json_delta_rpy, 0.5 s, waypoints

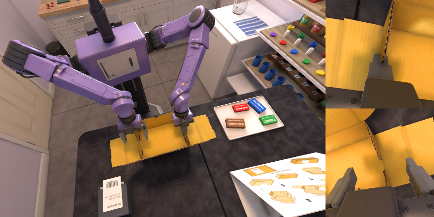R 512 -62 100, 35 -8 -93, -29 -96 -3, 92. L 559 169 32, 38 -6 -92, -15 -99 0, 2. Base. Camera 803 0 760, -50 15 -85, 40 91 -7

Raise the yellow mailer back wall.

{"right": {"position": {"x": -0.4, "y": -1.9, "z": 8.4}, "rotation": {"roll": 5.1, "pitch": 9.1, "yaw": -37.0}}, "left": {"position": {"x": 0.8, "y": 0.2, "z": -2.3}, "rotation": {"roll": 0.0, "pitch": 0.3, "yaw": -0.1}, "grip": 0.00}}
